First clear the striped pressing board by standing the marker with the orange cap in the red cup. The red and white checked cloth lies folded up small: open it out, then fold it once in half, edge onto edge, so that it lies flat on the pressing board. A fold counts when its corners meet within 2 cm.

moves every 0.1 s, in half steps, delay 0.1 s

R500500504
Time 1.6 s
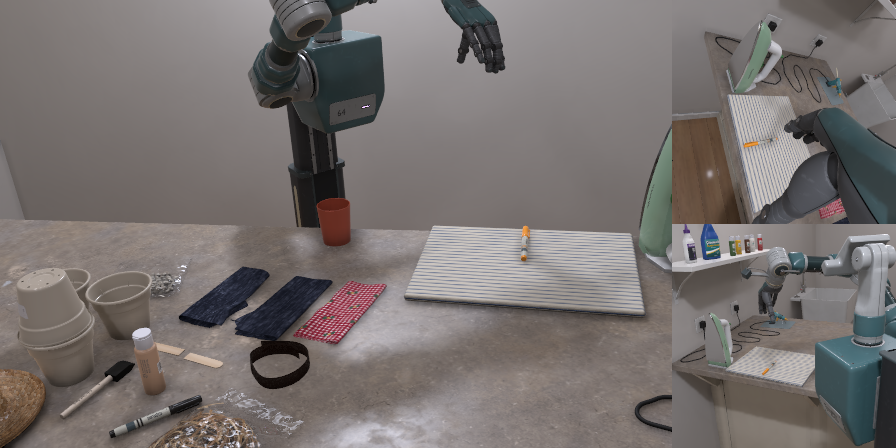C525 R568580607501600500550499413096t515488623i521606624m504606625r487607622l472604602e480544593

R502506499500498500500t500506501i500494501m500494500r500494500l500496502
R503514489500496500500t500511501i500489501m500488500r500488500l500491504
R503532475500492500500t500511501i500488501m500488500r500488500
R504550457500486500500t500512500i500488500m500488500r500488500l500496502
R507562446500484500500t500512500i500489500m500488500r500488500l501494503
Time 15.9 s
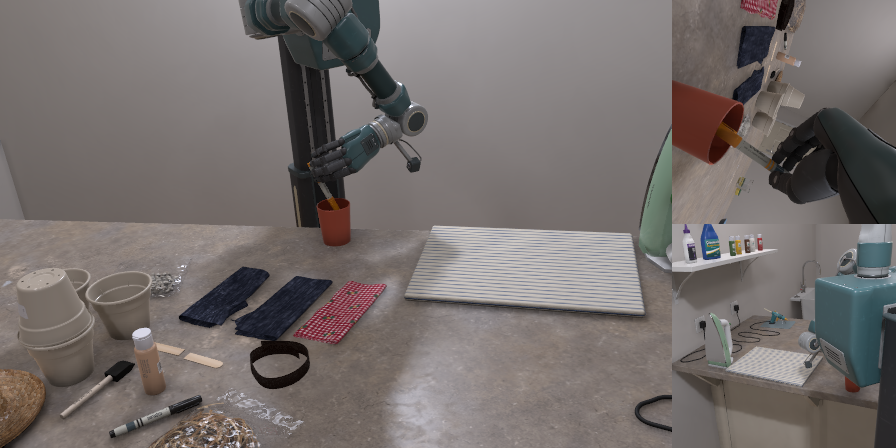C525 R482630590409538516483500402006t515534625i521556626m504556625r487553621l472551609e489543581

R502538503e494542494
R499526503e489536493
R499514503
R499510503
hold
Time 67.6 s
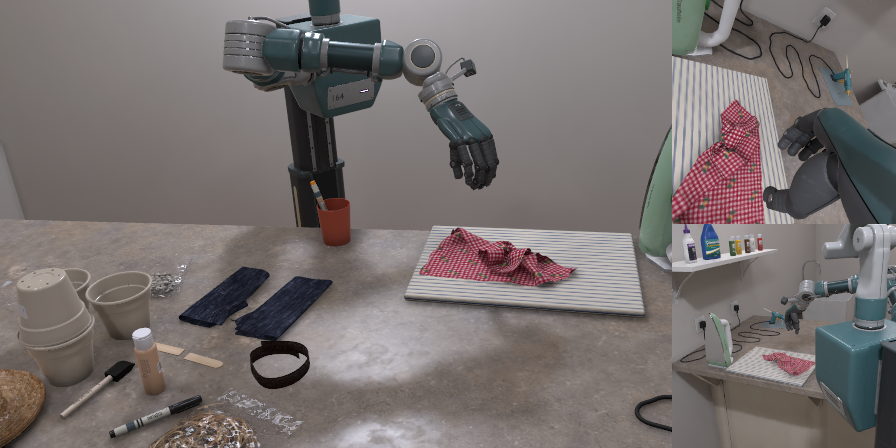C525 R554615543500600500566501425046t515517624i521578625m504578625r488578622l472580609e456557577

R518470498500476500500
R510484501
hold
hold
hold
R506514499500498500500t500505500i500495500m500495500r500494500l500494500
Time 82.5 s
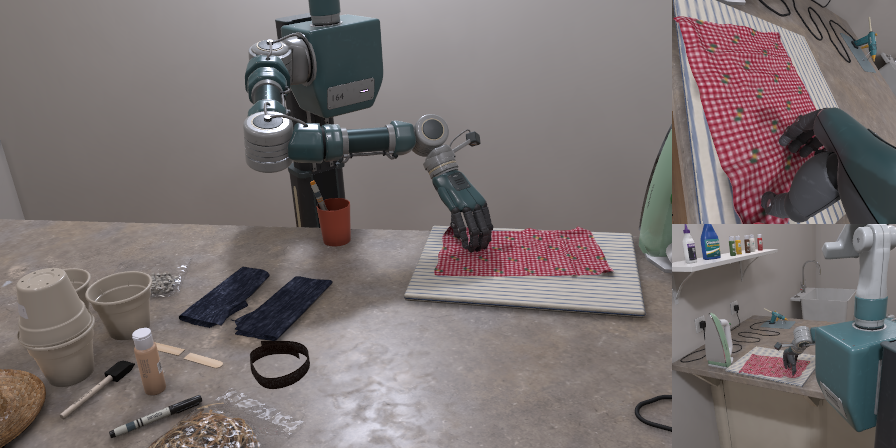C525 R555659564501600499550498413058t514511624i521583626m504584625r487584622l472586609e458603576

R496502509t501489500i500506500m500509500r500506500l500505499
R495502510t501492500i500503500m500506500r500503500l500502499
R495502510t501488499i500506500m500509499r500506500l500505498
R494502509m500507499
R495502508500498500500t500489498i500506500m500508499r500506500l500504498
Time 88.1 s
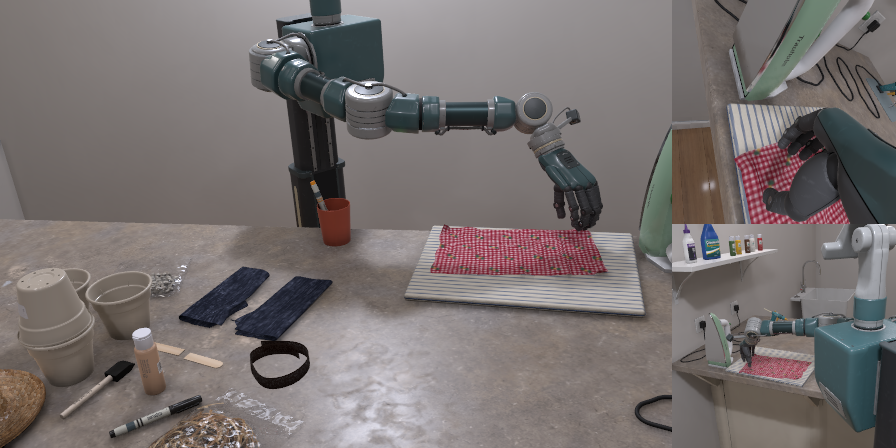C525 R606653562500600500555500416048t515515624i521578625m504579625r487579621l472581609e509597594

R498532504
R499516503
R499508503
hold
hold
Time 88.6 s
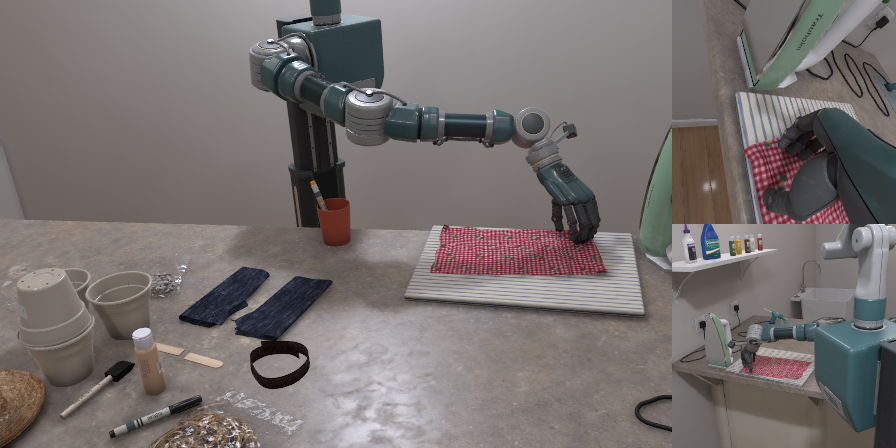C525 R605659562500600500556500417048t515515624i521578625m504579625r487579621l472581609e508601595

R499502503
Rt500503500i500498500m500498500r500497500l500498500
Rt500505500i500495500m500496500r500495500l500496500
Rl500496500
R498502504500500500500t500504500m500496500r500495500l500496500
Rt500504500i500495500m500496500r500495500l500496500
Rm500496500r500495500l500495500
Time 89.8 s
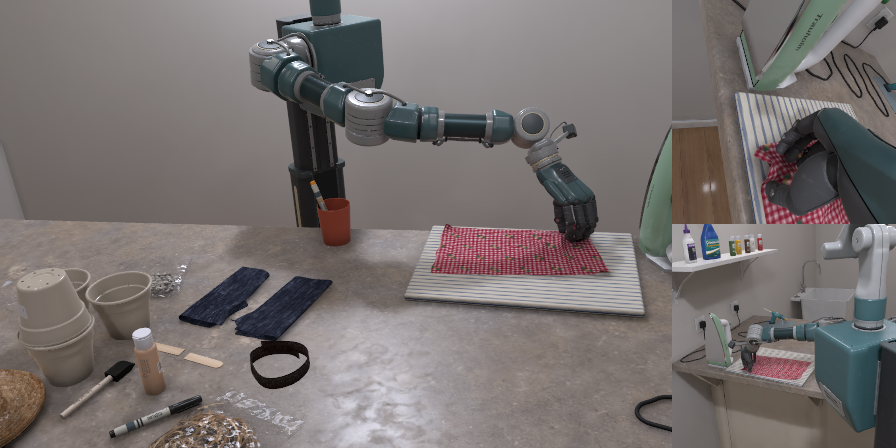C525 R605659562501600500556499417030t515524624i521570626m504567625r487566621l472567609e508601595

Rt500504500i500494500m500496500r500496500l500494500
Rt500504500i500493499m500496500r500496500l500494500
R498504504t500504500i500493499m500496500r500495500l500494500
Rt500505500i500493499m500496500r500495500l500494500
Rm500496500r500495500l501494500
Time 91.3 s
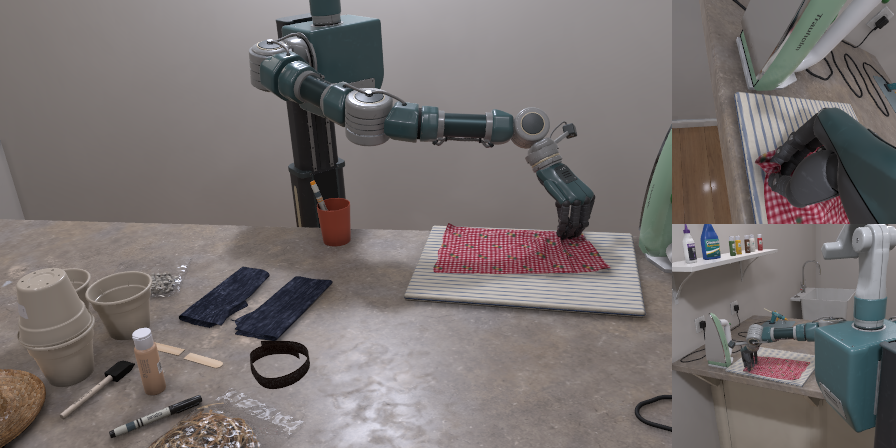C525 R605659562501600500556500417001t515533625i521550625m504548625r487547622l472549610e508601595

Rt501508498i499498499m500499499
Rt501513496i499496498m500497498
Ri499495498
Rt501511497i500495498m500497499
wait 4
R498502501
R497494502
R494486501
R491478501
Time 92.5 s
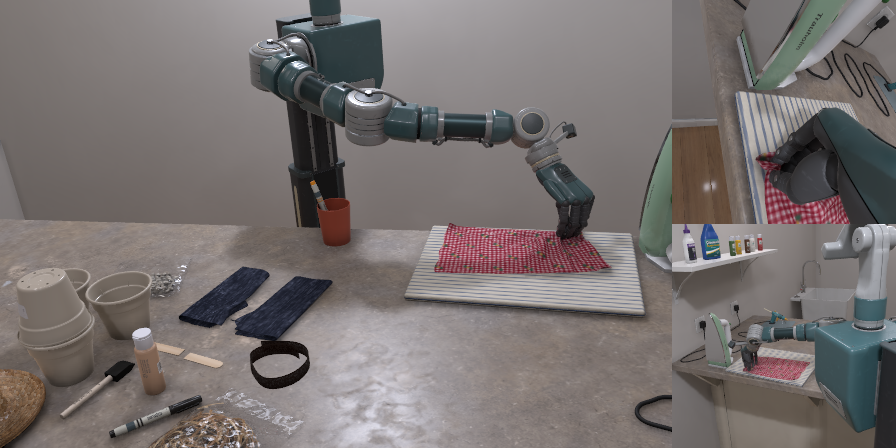C525 R605658562500600500556500417000t515536624i521550625m504546625r487547622l472549610e507601594

R488472500
R491472501
R493476500
R496486500
hold
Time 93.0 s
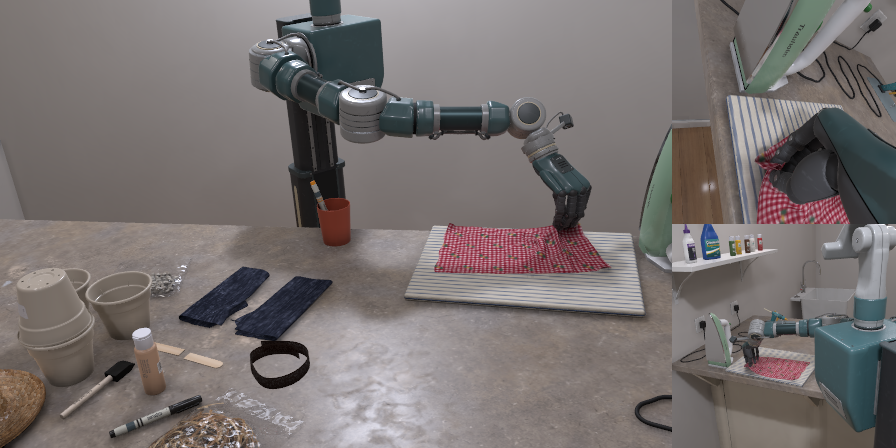C525 R603653561501600500556499417000t515537624i521550625m504546625r487547622l472549610e505598591

hold
hold
R491494505500496500500t502520493i499489496m500495498
R484486508500488500500t504532485i498482492m501492495e479506485
R471476506500480500500t505538479i497478489m501490494
R460468508500470500500t505538479i496477488m502490494
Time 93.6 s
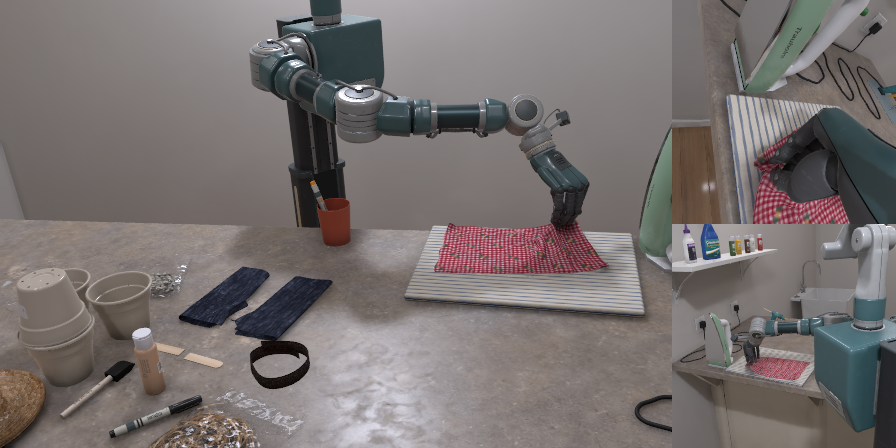C525 R601650562501600500560500420000t515538624i521550626m504546625r487547622l472549610e500598588

R452466510500464500500
R447470513501462502500
R447478513501462502500t505538479
R449486512500462500500i496476488
R449498512502462499500
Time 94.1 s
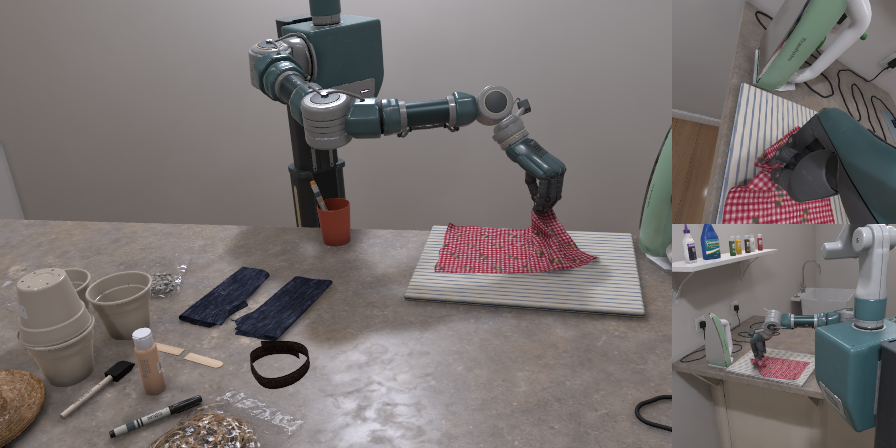C525 R590644564500600500580500440000t515539624i522550626m503546625r487547622l472549610e486596580

R447508513503462501500
R446520514501462502500
R444528515500464500500
R444536515500466500500
R445534513500468500500
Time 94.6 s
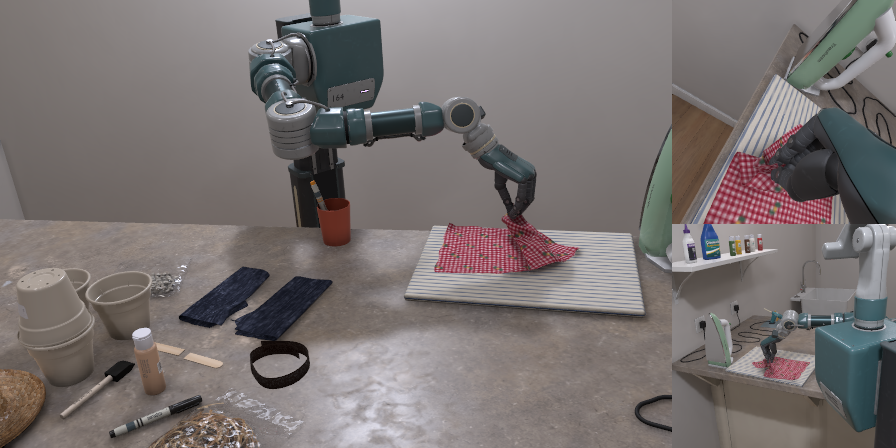C525 R576647566500600500595500469000t515540624i522550626m503546625r487547622l472549610e469599576

R452532513501476502500t506537479
R459528513500482500500e464484494
R467526515502486499500t506536480e476426487
R474522516502488499500t504524488i498487494m501499497r500507501l499506501e496380486
R475516506t501500498i499509501m501511500r499516501l498516501
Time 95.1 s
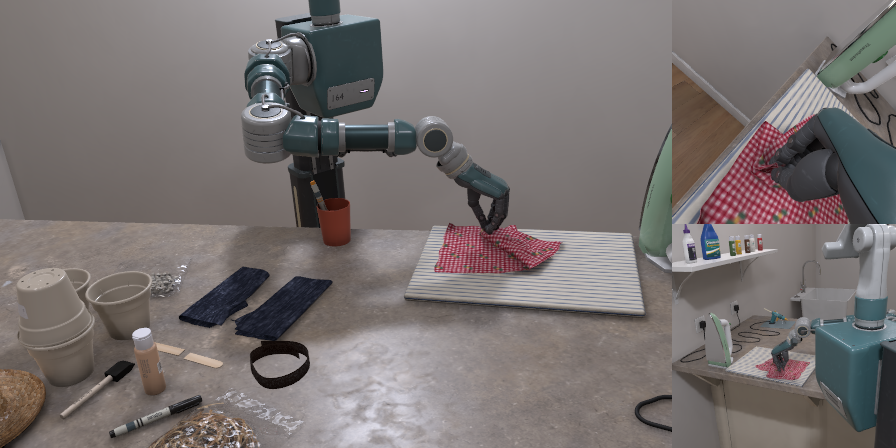C525 R564655569500600500600499490000t515540624i522550626m503546625r487547622l472549610e458595574

R481510500t500481501i500522501m500526501r499522500l500522500
R487506498t500475502i498522500m501524501r500520499l502520499
Ri498516499m500517500r501512499
R499496503498500501500t500492501i498506499m500506500r501506500l501506499
R500490507t500499500
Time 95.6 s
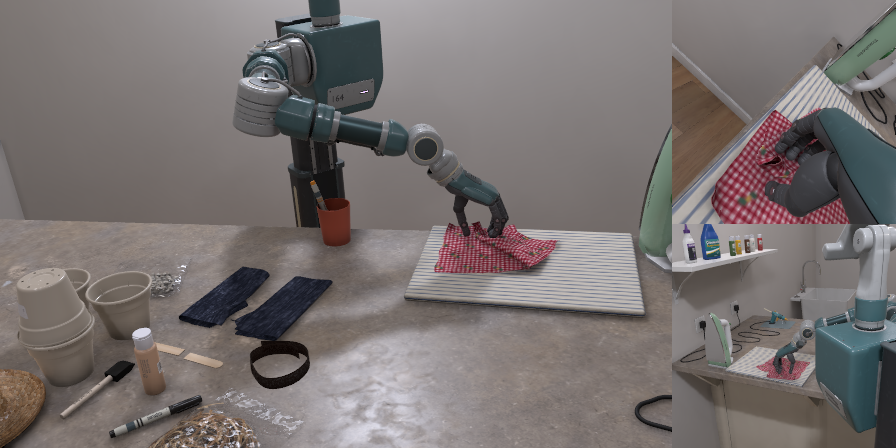C525 R560657569501600500600499493038t515520624i522573626m504573625r487573621l472575610e457585573

R498480508
R495468510
R495458510500504500500t500498500i500502500m500501500r500502500l500502500e515414505
R494450501500510500500t500497500i500503500m500503500r500503500l500503500
R494442487500518500500
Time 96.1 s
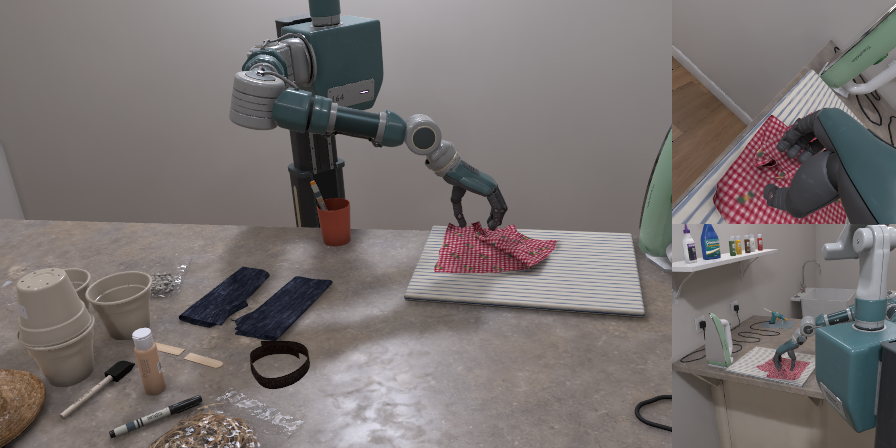C525 R559652571500600500600500492041t515519624i521575626m504575626r487575622l472578609e457578573

R491442473501526502500l500501500
R491436459500534500500
R493434455500538500500
R493434455498538501500
R493432455498538501500e500456512
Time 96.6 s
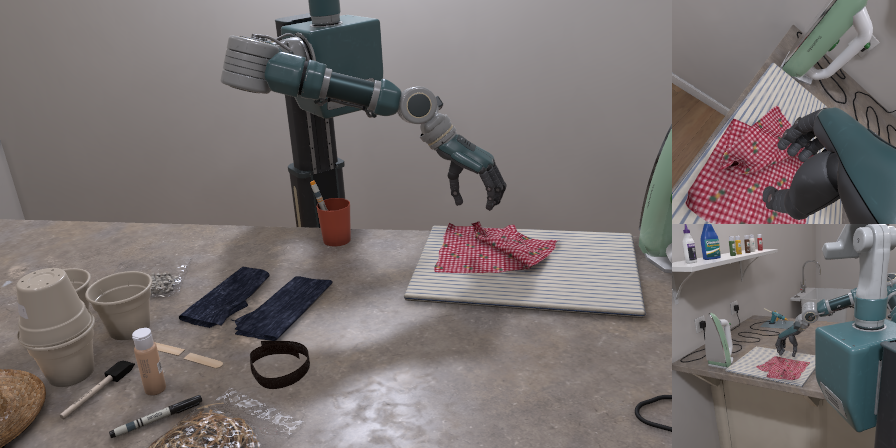C525 R557635561501600500594500465046t515516624i521577626m504578626r487577622l472580609e455562576

R492432453498540501500
R492434456500538500500
R492442460500534500500
R496456470500526500500
R497470480499516503500
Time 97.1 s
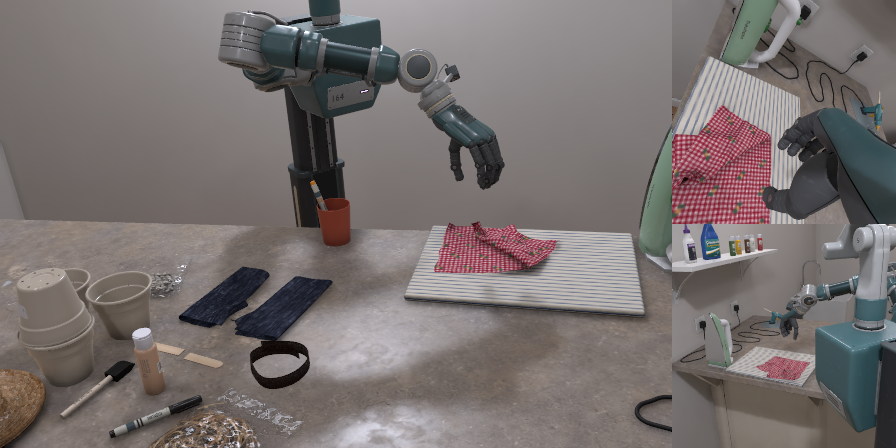C525 R555619550501600500578500437046t515516624i521577626m504578626r487577622l472580609e455553578

R500484493498508501500
hold
hold
R499500503
hold
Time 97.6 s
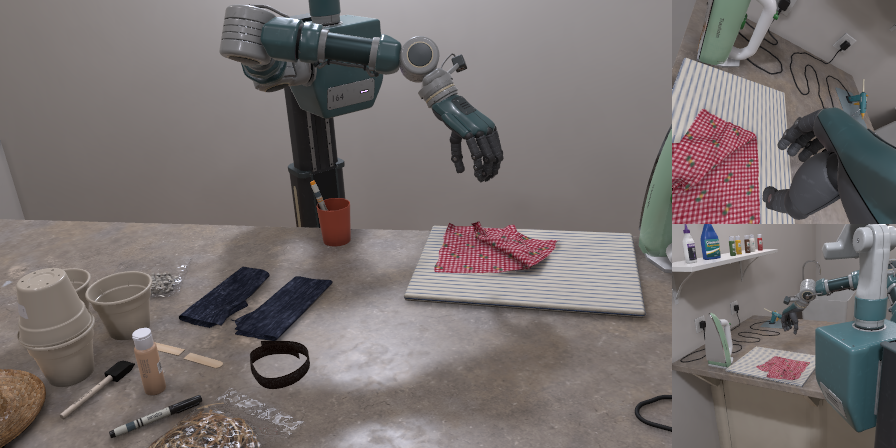C525 R555616548500600500574500433046t515516624i521577626m504578626r487577622l472580609e456552579

hold
R513512506500506500500t500499500i500501500m500501500r500502500l500501500
R526526508500514500500
R545544512501526502500r500501500
R558556514499534503500
R569564517498538501500
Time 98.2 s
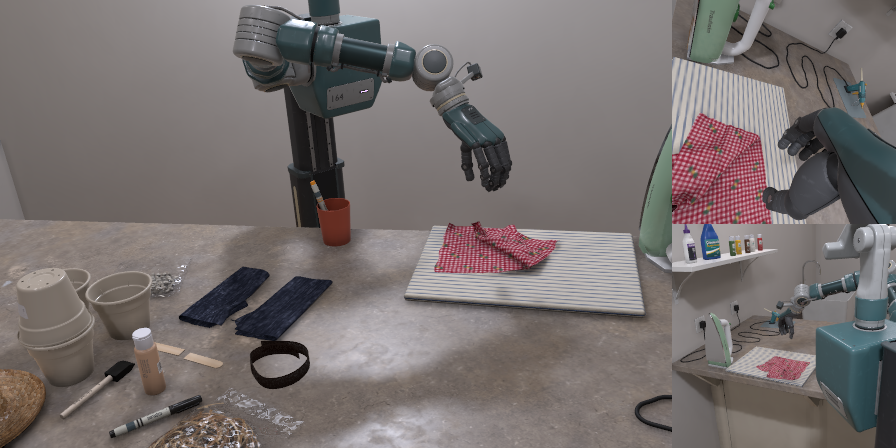C525 R561623549500600501565501424047t515516624i521578626m504579626r487579622l472581609e462553579

R569568517497538499500
R569566517497538499500e599554512
R566566516498538501500e598564518
R566568516500538500500
R560572515499534498500
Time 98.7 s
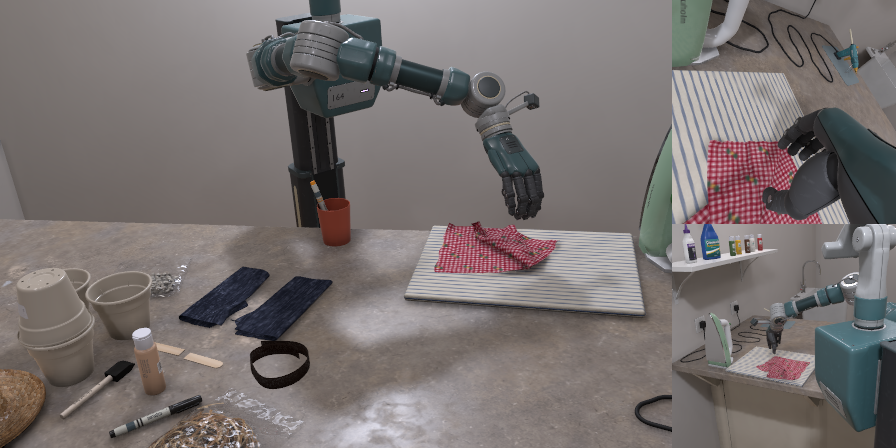C525 R578640552499600500536501407048t515516624i521578626m504579626r487579622l472581609e487563582

R543574513497524499500
R524572509497514499500e538572517
R508558505e520560506
R499540503e508540502
R498520501
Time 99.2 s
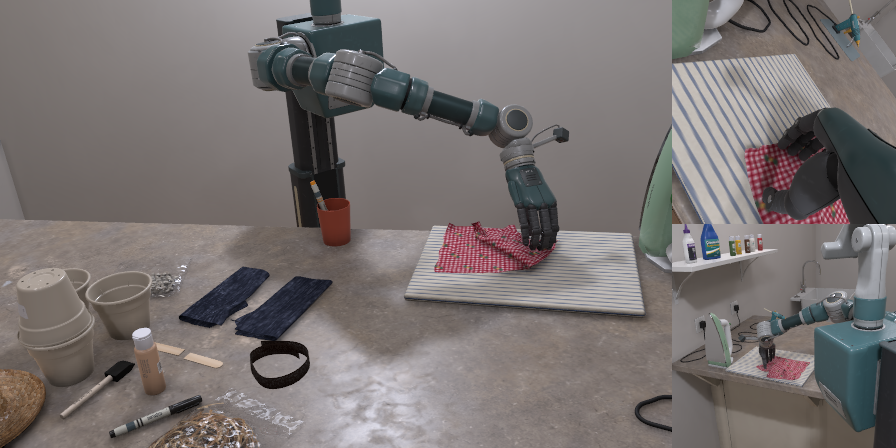C525 R586657554500600500521500402048t515516624i521578626m504579626r487579622l472581609e502579588

R499510503
R499504503
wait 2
Ri501500500
Rt500503500i500497500m500497500r500497500l500497500
Rt500505500i500495500m500495500r500495500l500495500
Ri500495500m500495500r500495500l500495500
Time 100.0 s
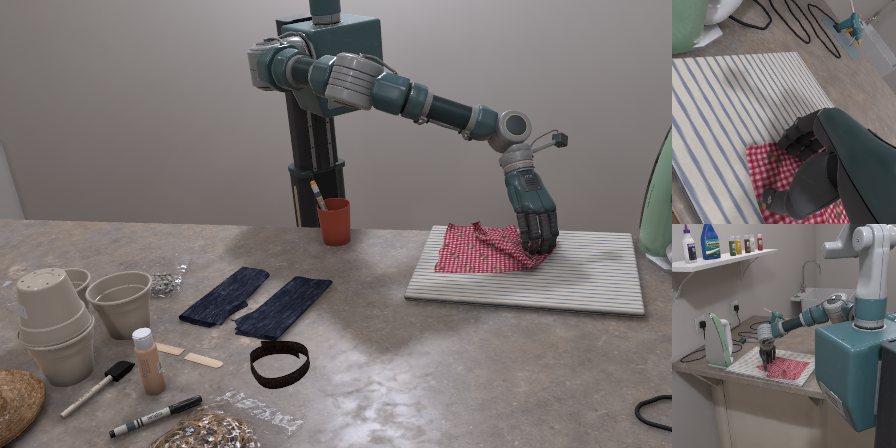C525 R586659554500600499521499402046t515516624i521577626m504577625r487577622l472579609e502581588

Rt500505500i500494500m500495500r500495500l500495500
Rt500505500i500494500m500495500r500495500l500495500
Rt500505500i500494500m500495500r500495500l500495500
Rt500505500i500493500m500495500r500495500l500495500
Rt500506500i500493500m500495500r500495500l500495500
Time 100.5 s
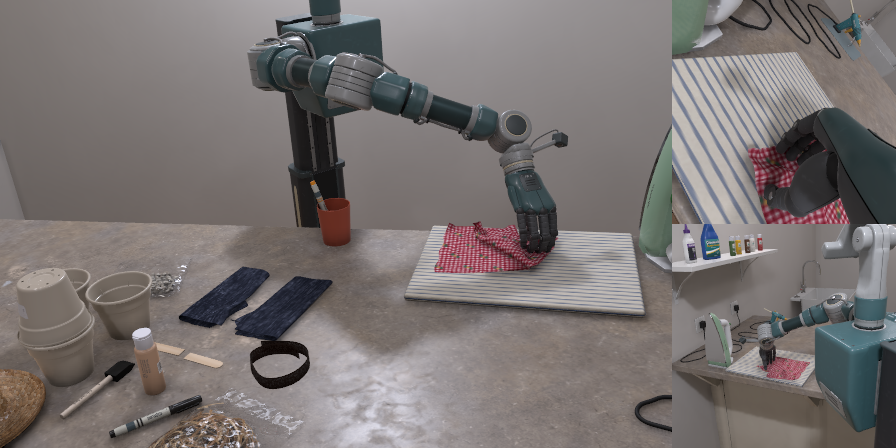C525 R586659554500600499521499402036t515520625i521571626m504569625r487570622l472571609e502581588

Rt500506500i500492499m500495500r500494500l500495500
R499506505501500502500t500506500i500491499m500495500r500494500l500495500
Rt500506500i500492499m500495500r500494500l500495500
Rt500506500i500494500m500495500r500494500l501495500
Rt501507500i500495500m500495500r500494500l501495500
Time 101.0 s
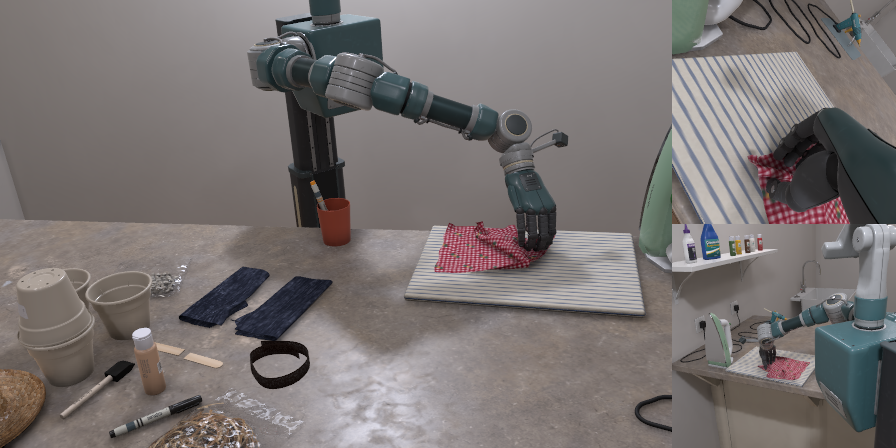C525 R586659554500600500521500402019t514527625i521560625m504561625r487560622l472562609e503581588

Rt501508499i500495500m500495500r500494500l500495500
Rt501510499i500494500m500495500r500494500l500495500
Rt501510499i500494500m500494500r500494500l500495500
Rt501509499i500494499m500494500r500494499l500495500
Rt501510499i500494499m500494500l500495500
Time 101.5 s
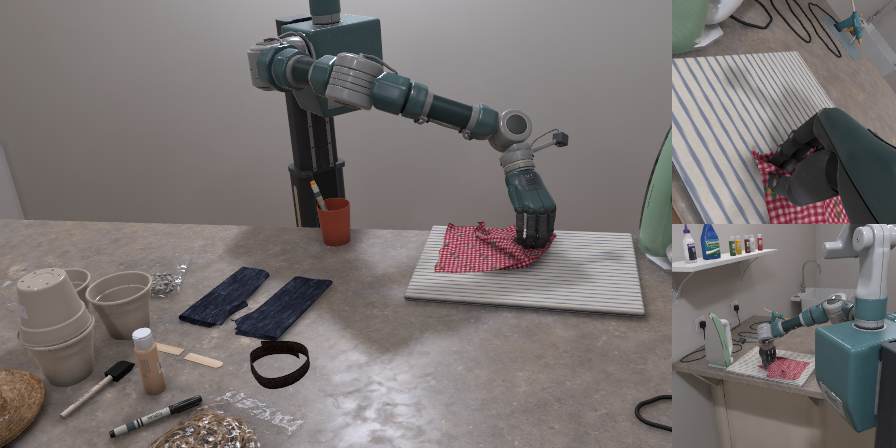C525 R586659554500600500521500402006t514532625i521553626m504553626r487551622l472555609e503581588

Rt501509499i500496499m500495500l500495500
Rt501510499
Rt501510498i500497499m500497499
Rt501515496i499494498m501496498
Rt502518494i499493497m501495497
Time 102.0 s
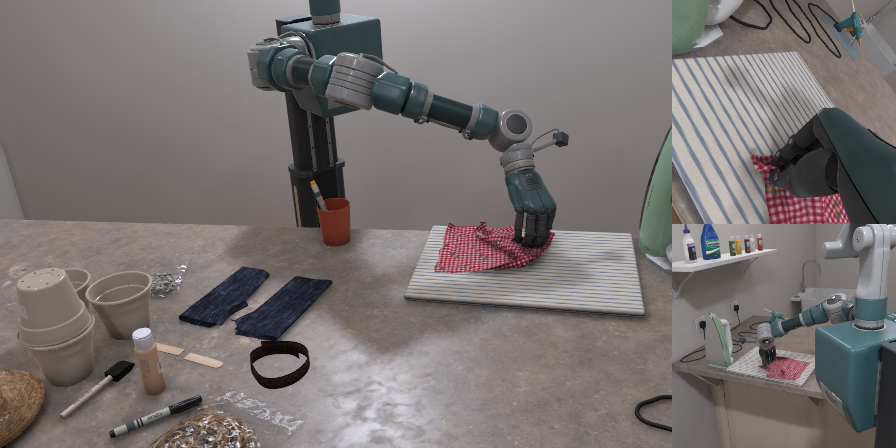C525 R586658554500600500521500402000t514535626i521549625m504548627r487547621l472549609e503581588

hold
hold
Ri499492497
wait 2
R498504501
R496494500
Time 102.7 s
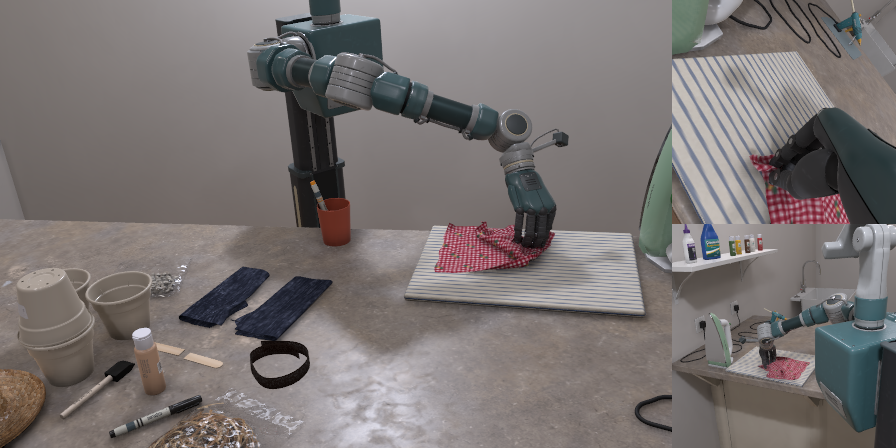C525 R586659554500600500521500402000t515536626i522549625m504548626r487547621l472549609e503581588

R491482501
R489470502
R489466502
R493478504
hold
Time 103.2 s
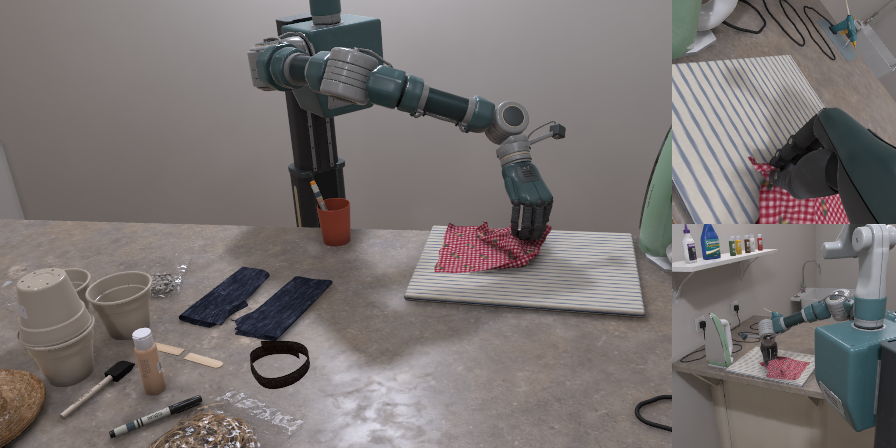C525 R584653553500600499521499402000t515536626i522549625m504548626r487547621l472549609e500577587

hold
hold
hold
R494498501501500495500
R487494498503498489500
R477488493505494478500
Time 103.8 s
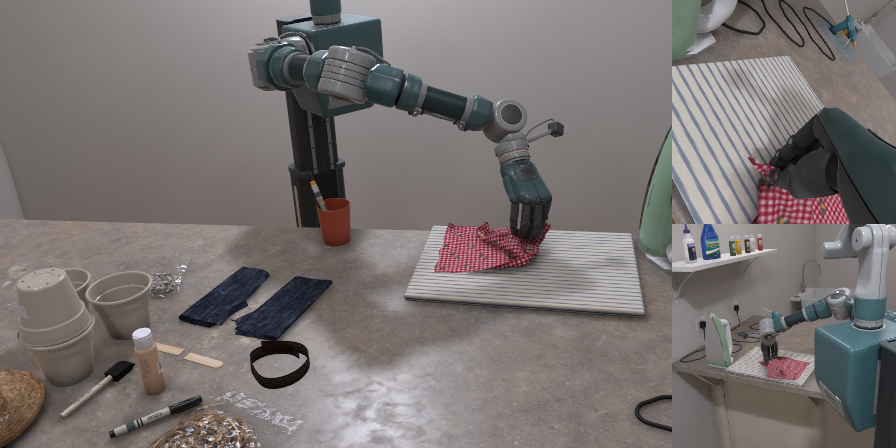C525 R584653553502600500521500402000t515536626i522549625m504548626r487547621l472549609e499577586

R469484495507490470500
R463482492509490464500
R461484493510490463500
R461490493512488462500
R459496494513488464500
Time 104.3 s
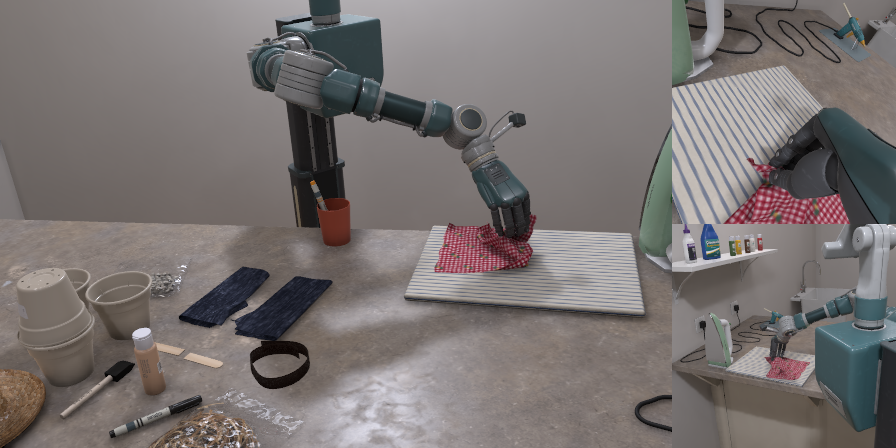C525 R576649551529595509529500404000t515536626i522549625m504548626r487547621l472549609e479575577

R460502492513488464500
R459508490513490464500
R454512490515490463500
R449510489515488463500
R446512488512488467500
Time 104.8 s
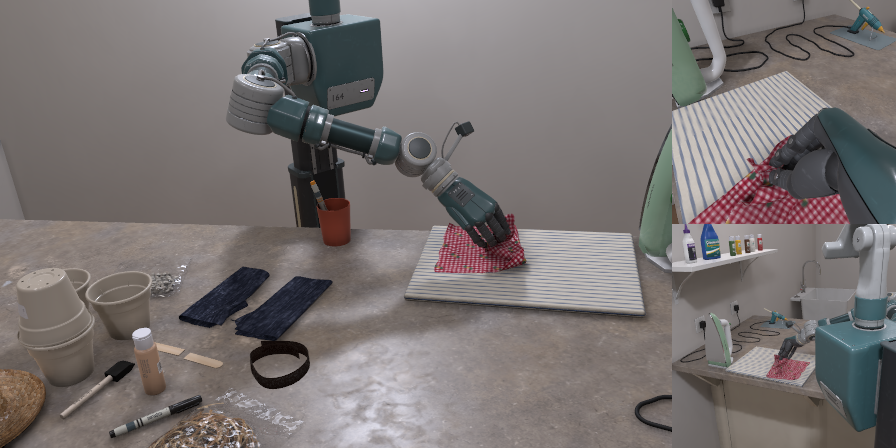C525 R565650548558577525540500408000t515536626i522549625m504548626r487547621l472549609e450586573

R445512487513490471500
R457510491511494479500
R471506494506496487500
R488504500503498493500
R497500502
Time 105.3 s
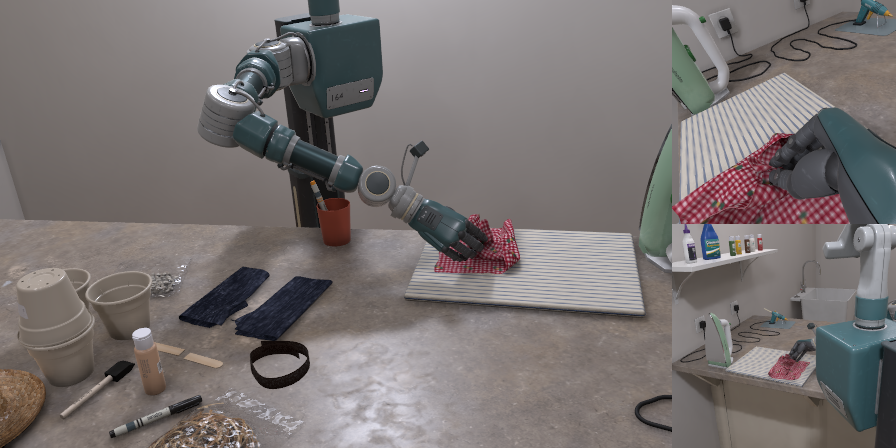C525 R556652546568565534545500411000t515536626i522549625m504548626r487547621l472549609e440588574

hold
hold
hold
hold
hold
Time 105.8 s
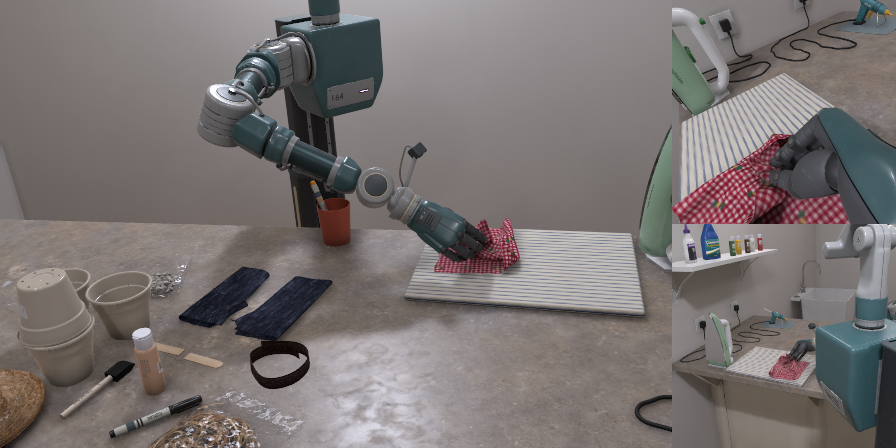C525 R556652546568565534545500411000t515536626i522549625m504548626r487547621l472549609e440588574

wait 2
Rt501513496i499496499m500499499r500503501l499503500
Rt500500498i500511502m500511500r500509501l498513501
Rt500487499i500521501m500523500r498524501l498523501
Rt501482500i499524500m500523500r500519500l501520500
Rt500484500m500515499r501511499
Rr501508499l502507499
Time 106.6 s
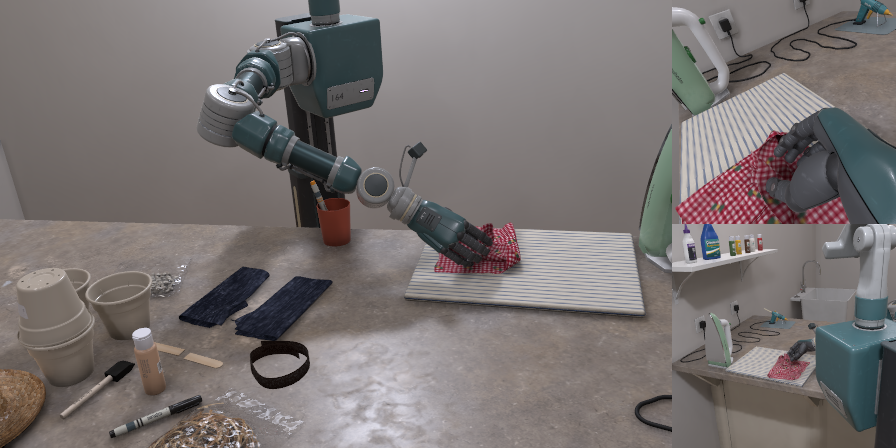C525 R556652546568565534545500411032t515524625i521570626m504571626r487569622l471571610e440588574

hold
Rr500504500
hold
Rl500501500
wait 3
Rt500501500
R499496503
R498490504
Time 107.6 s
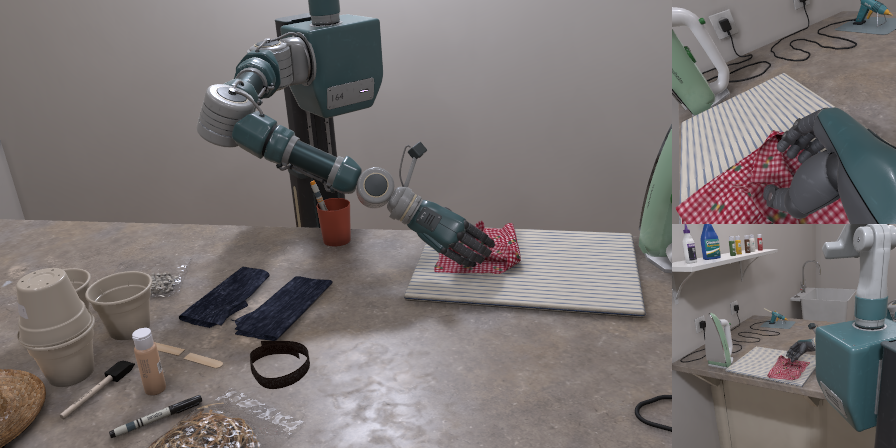C525 R556652546568565534545500411040t515519624i521574626m504574625r487575621l472577609e440588574

R494478501
R491468501i500498500
R488458500497498502500t500505500i500494500m500494500r500494500l500495500
R490454503494496509500m500490500r500490500l500490500
R497454507489492516500t500505500i500494500m500496500r500495500l500496500
